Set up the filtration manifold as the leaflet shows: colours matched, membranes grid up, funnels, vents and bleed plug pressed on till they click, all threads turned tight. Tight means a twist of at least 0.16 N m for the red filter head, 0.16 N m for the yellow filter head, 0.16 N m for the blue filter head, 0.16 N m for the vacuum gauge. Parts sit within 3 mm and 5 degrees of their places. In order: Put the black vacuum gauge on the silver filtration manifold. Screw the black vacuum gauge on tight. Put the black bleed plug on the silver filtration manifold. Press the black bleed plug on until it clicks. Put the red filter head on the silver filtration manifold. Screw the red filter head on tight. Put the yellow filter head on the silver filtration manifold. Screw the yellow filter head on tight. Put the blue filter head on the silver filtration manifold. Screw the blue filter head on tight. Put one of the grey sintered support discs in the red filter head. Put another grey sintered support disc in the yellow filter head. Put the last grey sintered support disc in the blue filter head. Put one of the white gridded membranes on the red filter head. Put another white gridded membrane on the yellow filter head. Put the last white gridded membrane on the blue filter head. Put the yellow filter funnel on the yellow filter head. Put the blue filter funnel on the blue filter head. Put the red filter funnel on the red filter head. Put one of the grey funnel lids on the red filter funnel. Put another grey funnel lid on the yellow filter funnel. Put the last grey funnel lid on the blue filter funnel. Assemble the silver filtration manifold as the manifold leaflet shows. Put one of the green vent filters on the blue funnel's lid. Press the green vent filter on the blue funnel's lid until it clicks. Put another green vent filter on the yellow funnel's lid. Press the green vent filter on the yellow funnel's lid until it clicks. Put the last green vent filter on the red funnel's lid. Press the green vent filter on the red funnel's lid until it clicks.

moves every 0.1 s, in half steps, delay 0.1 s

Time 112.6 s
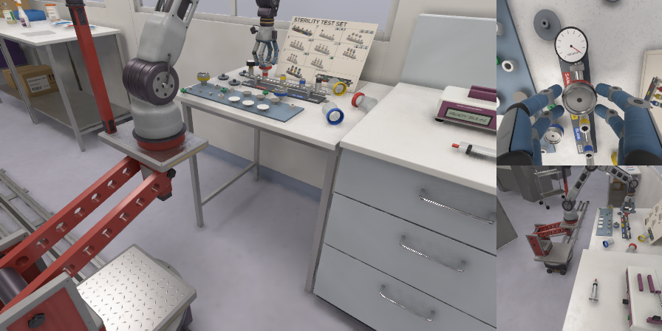C534 R521590591500600500550500587050t518467646i518533647m482532647r482467646e467488524

R500500500500370500500
R500500500502370500500
R500500500502370502500
R500500500500380500500
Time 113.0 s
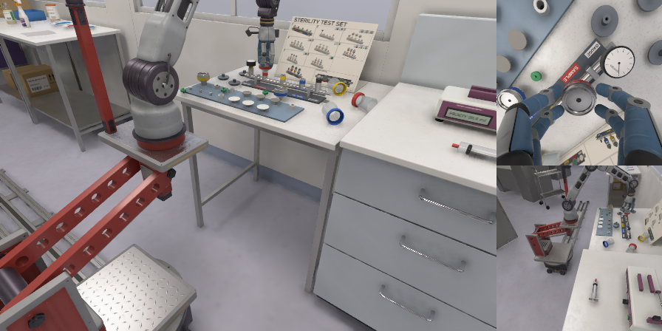C534 R521590591500600500464500593050t518467646i518533647m482532647r482467646e467488524

R500500500500420500500
hold
hold
hold
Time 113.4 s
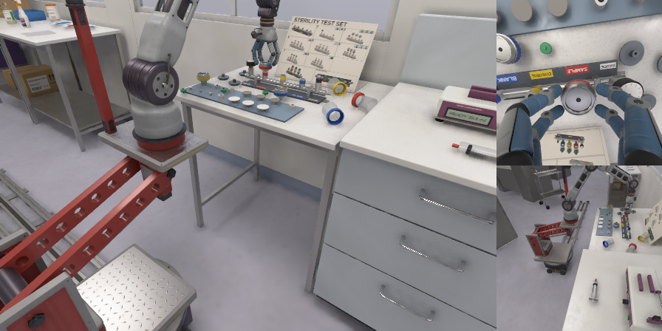C534 R521590591500600500426500567050t518467646i518533647m482532647r482467646e467488524

Rt500501500i500498500m500498500r500502500
R500500500500500500500t500504500i500495500m500495500r500505500
Ri500495500m500495500
Rt500504500i500495500m500495500r500505500
Rt500504500i500495500m500495500r500505500
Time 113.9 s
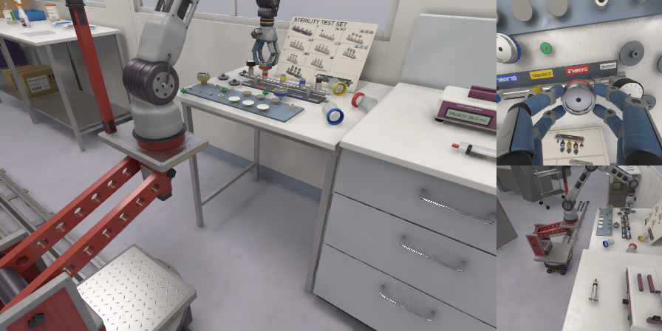C534 R521590591500600500426500567041t518471646i518528647m482528647r482471647e467488524

Rt500504500i500495500m500495500r500499500
Rt500499501i500495500m500499500r500499500
Rt500503499i500494498m500493498r500507498
R500502500500508500500t500507498i500490497m500489497r500514497
R500502500500546500500t500509497i500489496m500487496r500515496
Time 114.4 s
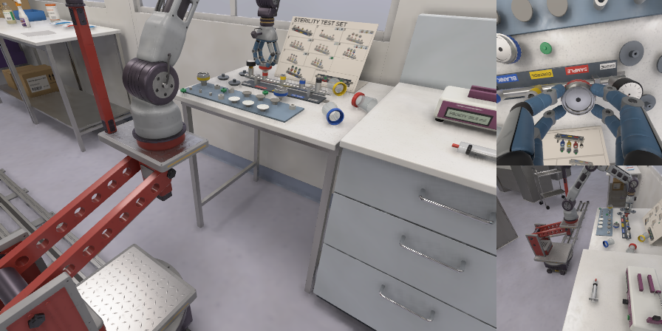C534 R521590591500600500427500568036t518473646i518525646m482525646r482472646e467488524

R500502502498588500500t500509498i500488497m500487497r500515497
R500502502498612500500t500510498i500486496m500486496r500516496
R500502502498618500500i500484495m500484495r500518495
R502502500500618500500t500512497i500484495m500484495r500519494
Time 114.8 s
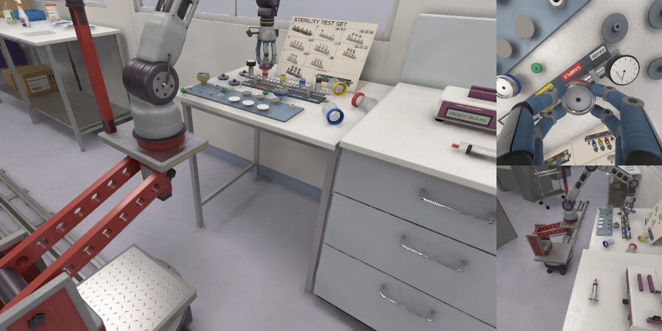C534 R521590592500600500486500599035t519474646i518525646m482524646r482472647e467488525

R502502500500618500500t500512496i500482494m500482494r500521494
R500502500498618500500t500513496i500481494m500481494r500522493
R500502500498620500500t499514495i500479493m500479493r500523492
R500502500498620500500t499515495i500478492m500478492r500525491
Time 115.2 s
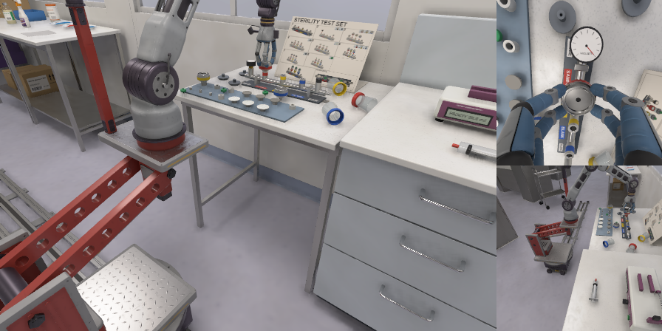C534 R522590591500600500571500571034t519474646i518525646m482525646r482473647e467488525

R500502500498618500500t499516495i500477492m500477492r500526491
R500502500498618500500i500475491m500475491r500527491
R500502502500618500500t500517494i500474490m500474490r500528490
R500502502500618502500
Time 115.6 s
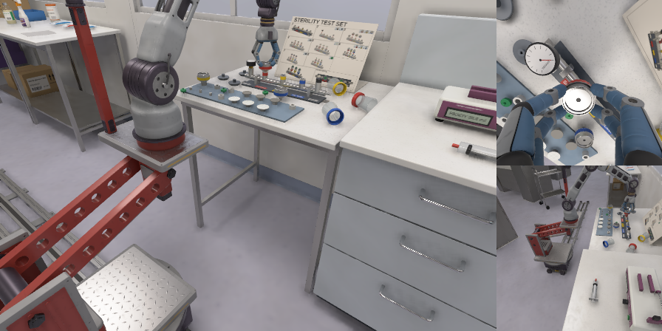C534 R522590591501600500600499507034t519474646i518525646m482525646r482473647e467488525

R500502502500618502500
R500502502498620500500
R500502502498620500500
R500502502500618500500
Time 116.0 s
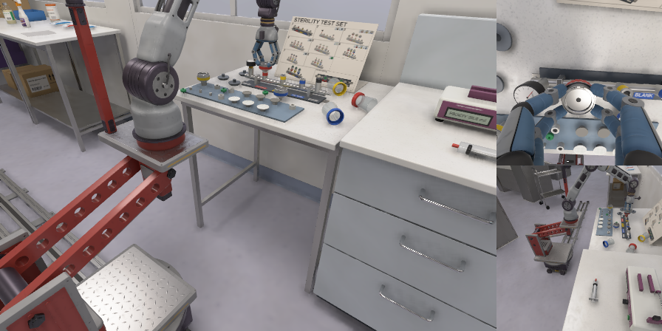C534 R522590591500600499573499432034t519475646i518525646m482525647r482473647e467488525

R502502500500618500500
R500502502500618500500
R500502502500612500500
R500502502500574500500
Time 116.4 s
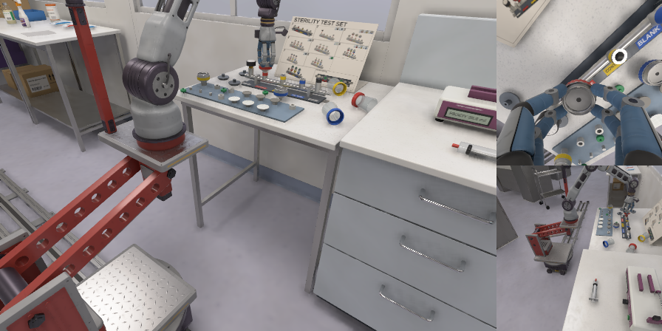C534 R521590591500600500502500400034t519475646i518525646m482525647r482473647e467488525

R502502502500532500500
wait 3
Rt499510497i500481494m500481494r500519494
Rt499499500i500497498m500497498r500504498
Rt499491501i500509500m500509500r500493500
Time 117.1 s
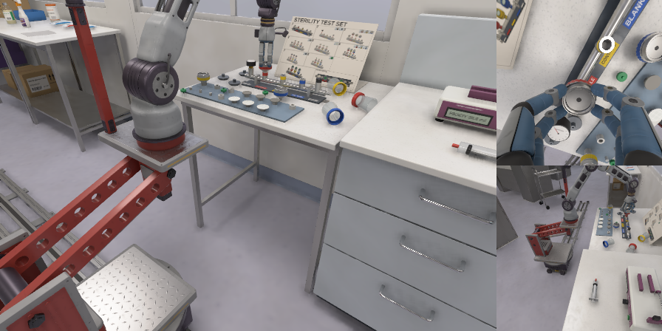C534 R521590591500600500489500401036t519474646i518526646m482526646r482473646e467488525

Rt500489501i500511500m500511500r500491500
Rt500489500i500512500m500511500r500489500
Rt500496500i500506500m500506500r500494500
Ri500501500m500501500r500498500
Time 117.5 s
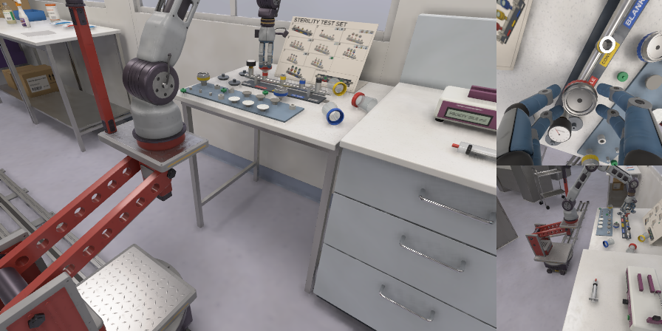C534 R522590591500600500488500401056t518464646i518536646m482536646r482464646e468488525

hold
Rt500501500
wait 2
R492478499500468500500t500496500i500504500m500504500r500496500
R480458499500436500500t500495500i500505500m500505500
R458450500502408500500
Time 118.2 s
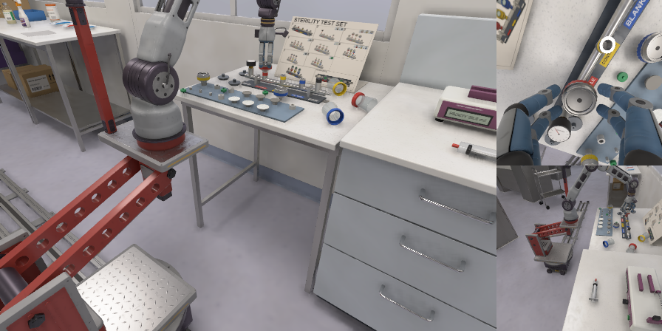C534 R521588591500600500501500400058t518463646i518537646m482537647r482463646e466486523

R437462501502396500500
R415468500500388500500
R401476502500386500500
R389486503500386502500
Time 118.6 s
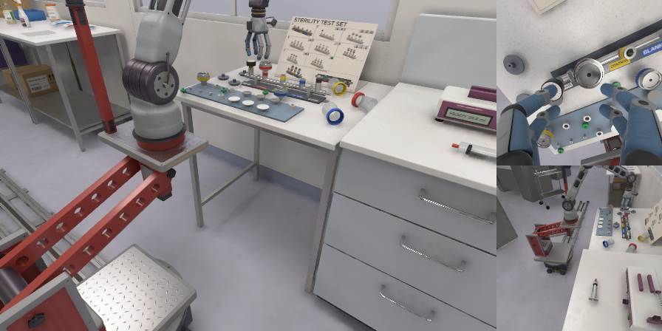C534 R505579592501600500574499433064t518460646i518540646m482540647r482460646e456481519

R383494502500386502500
R377502501500386502500
R377506501500388502500
R378512503500388502500
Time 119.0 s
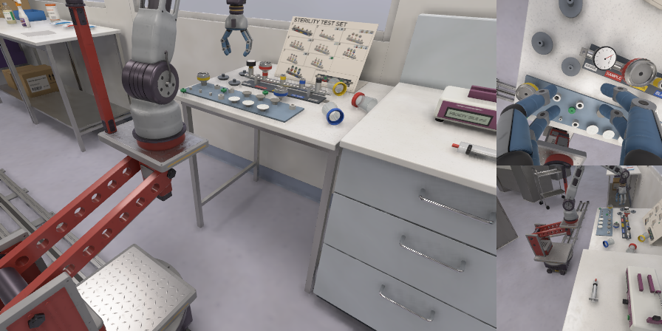C534 R483579592501600500600499496064t518460646i518540646m482540647r482460646e445476514

R384516504502388502500
R393522501502386502500
R405524501500388502500
R423522501500388502500
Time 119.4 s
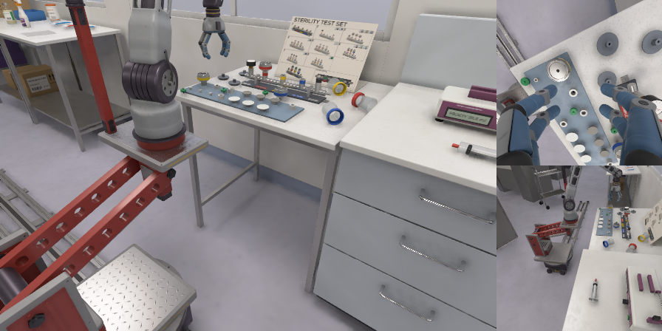C534 R461582592501600500574499568064t518460646i518540646m482540647r482460646e437474512

R445518502500396502500
R472510500500430502500
R490504501
hold
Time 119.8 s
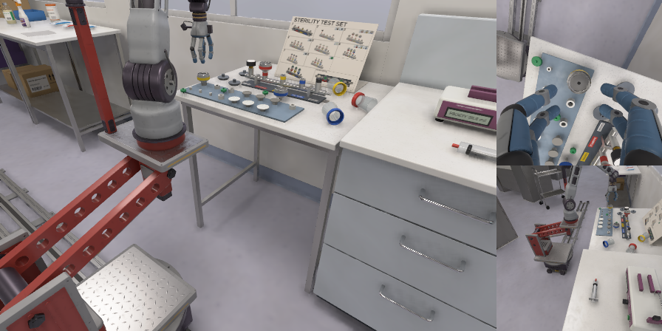C534 R451585592501600500522500597064t518460646i518540646m482540647r482460646e435474513

hold
R500500500
R500514502t500502500i500498500m500498500r500502500
R498540502t500507499i500491499m500491499r500509499
R498562502t500502500i500497500m500498500r500502500
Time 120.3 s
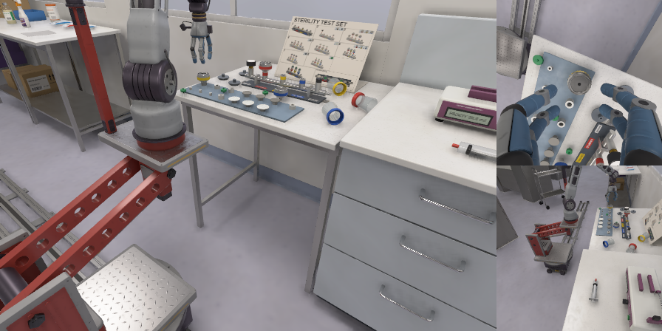C534 R451587593500600500523500597063t518460646i518540646m482540647r482461646e435475515

R500570502i500500501r500499500
R500564502i500503501r500496501
R500548500
R500528500502500500500
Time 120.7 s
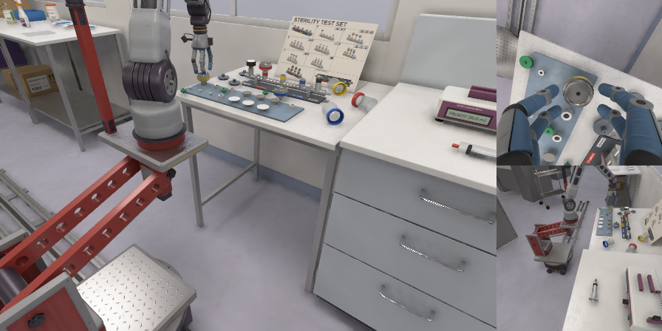C534 R451601593500600499523500597059t518462646i518538647m482538646r482462647e437478522

R500514500
hold
R500500500
hold
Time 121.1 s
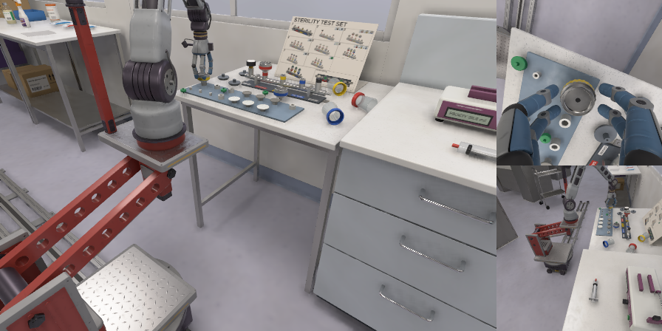C534 R451603593500600500523500597059t518462646i518538647m482538646r482462647e437479522

Rt500502500i500498500m500498500r500502500
Rt500505500i500495500m500495500r500505500
hold
Rt500505500i500495500m500495500r500505500
Rt500505500i500494500m500495500r500505500
Rt500505500m500495500r500505500
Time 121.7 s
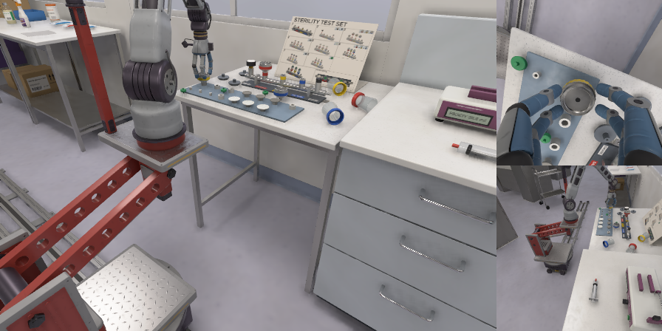C534 R451603593500600500523500597048t518468646i518532647m482532647r482467647e437479522

Rt500505500i500494500m500495500r500505500
Rt500499500i500494500m500495500r500505500
Rt500499500i500494500m500495500r500506500
Ri500499500m500495500r500501500
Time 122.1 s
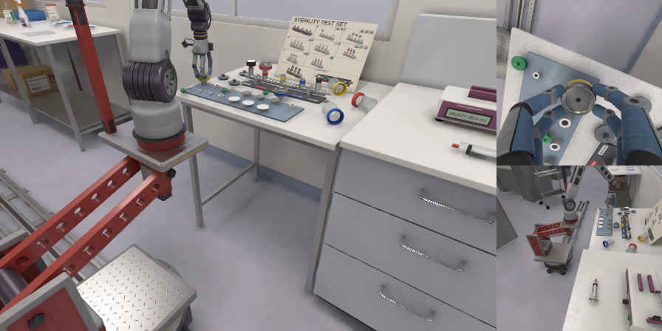C534 R451603593500600500523500597041t518470647i518527647m482527647r482471647e437479522

Rm500495500
Rt500505499i500491497m500493498r500509498
Rt500507499i500489497m500492498r500511497
hold
Rt500506499i500490498m500491498r500511498
Rt500506498i500488497m500489497r500512497
Rt500507498i500487497m500488497r500513497
Rt500508498i500485496m500487496r500515496
R500498500t500509497i500484495m500485495r500516495
R500490500t500510498i500483495m500484495r500518495
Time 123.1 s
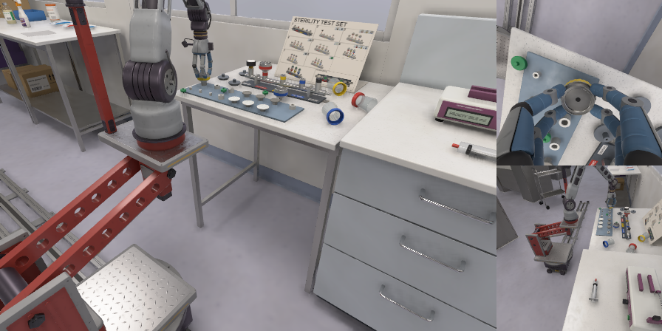C534 R451602593500600500523500597035t519473646i518524647m482524646r482473647e437478522

R500482500t500511497i500481494m500483494r500519494
R500474500i500480494m500481494r500521494
R510470499500486500500t499512497i500479493m500480493r500522493
R527464496500460500500
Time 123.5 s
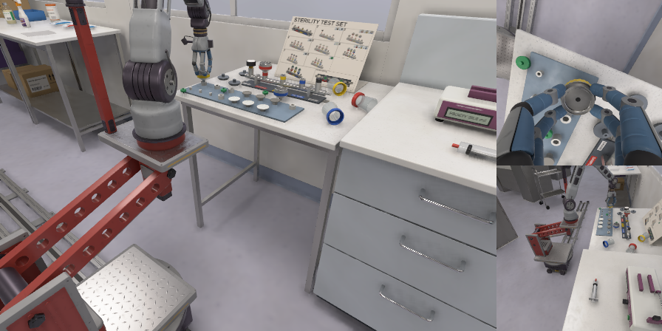C534 R451598593500600500520500598035t519473646i518524647m482524647r482473647e437477520

R552458491500442502500
R572450488500438502500
R591446486500440500500
R603444482500442500500
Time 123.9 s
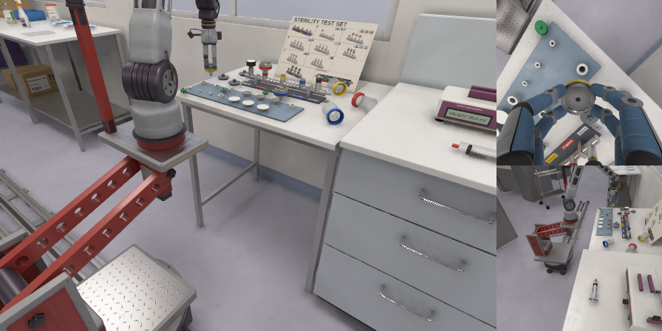C534 R467588590500600500475500597035t519473646i518524647m482524647r482473647e440476515

R616448482500442500500
R620452480500444500500
R622460481502444500500
R624468479502446500500
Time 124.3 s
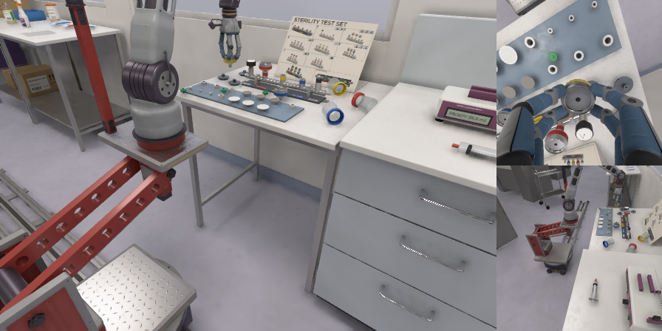C534 R488579587499600500444499583035t519473646i518524647m482524647r482473647e448476512

R626476479500446498500
R626482479500444498500
R626492479500442498500
R628500479500440498500
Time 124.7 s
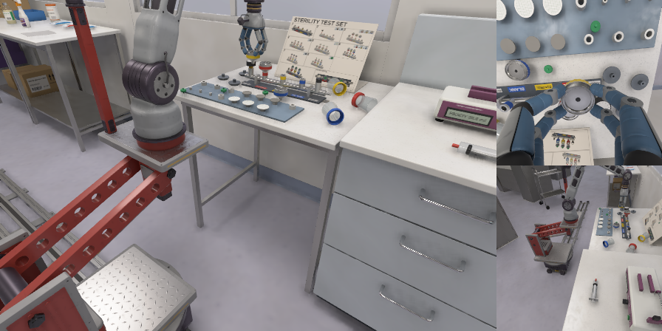C534 R517576582499600500414499551035t519473646i518524647m482524647r482473647e459479514

R622512481500438498500
R610522481500436498500
R589532486502440498500
R562540490502444498500
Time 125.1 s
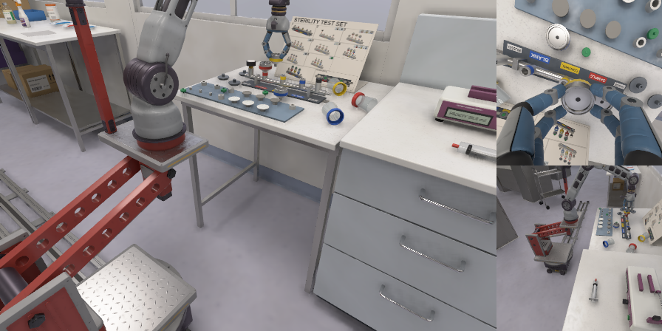C534 R536580579500600500401500516035t519473646i518524647m482524647r482473647e471486517

R535536495500458500500
R515518496
R502504500500494498500
hold
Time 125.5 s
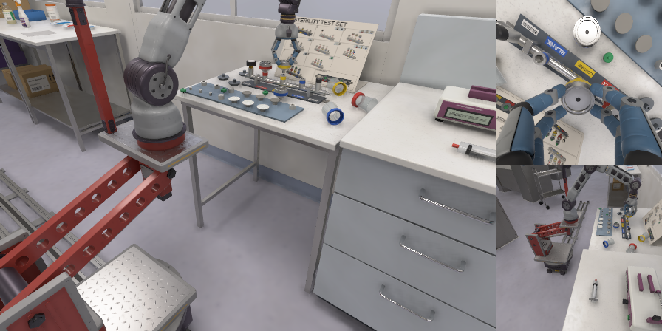C534 R541585578500600500400500497035t519473646i518524647m482524647r482473647e475489519

hold
R499498496
R499498492
R499504494
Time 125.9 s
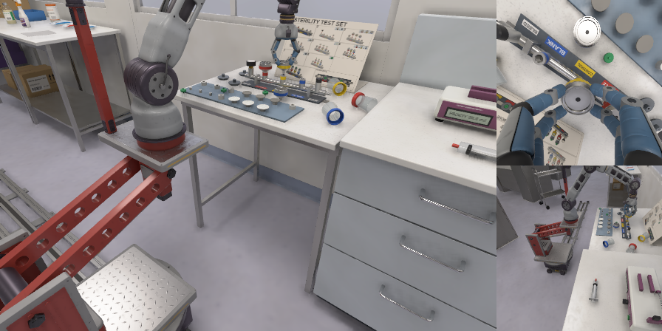C534 R540585577500600500400500497035t519473646i518524647m482524647r482473647e475488518

R500510498
R500514500
R500514500
R500512500
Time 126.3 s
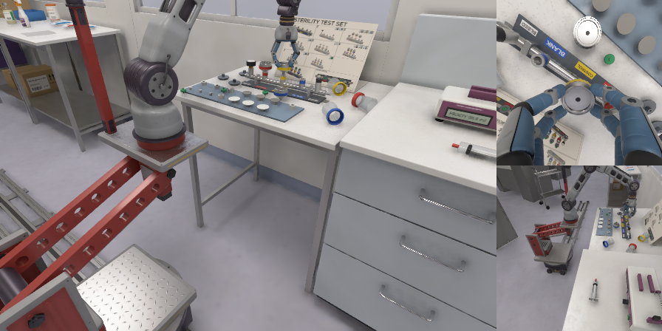C534 R540587577500600501400500497035t519473646i518524647m482524647r482473647e475488518

R500512500
hold
hold
R500502502500546500500
